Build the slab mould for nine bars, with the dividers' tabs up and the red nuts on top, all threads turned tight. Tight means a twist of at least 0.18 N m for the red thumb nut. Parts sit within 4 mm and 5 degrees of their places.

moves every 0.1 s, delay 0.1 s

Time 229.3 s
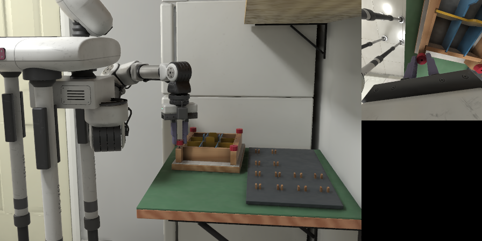C511 R500585598500600500596500526024e439537665

R500500500
R500500500500500500504
R500501500
R500503500
R500503500
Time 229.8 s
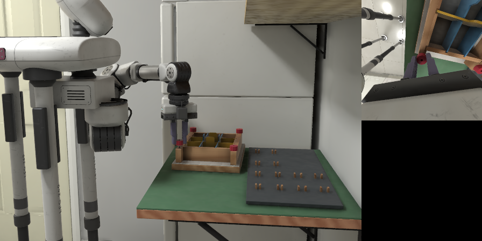C511 R500586599500600499596500527024e439537665

R500503500
R500503500
R500504500
hold
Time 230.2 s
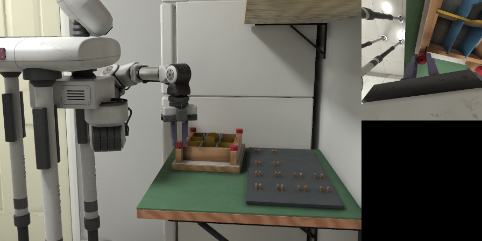C511 R500587599500600499596500527024e439538665

hold
R500501500500524500500
R501501500500548500500
R501501500500557500500e521528510
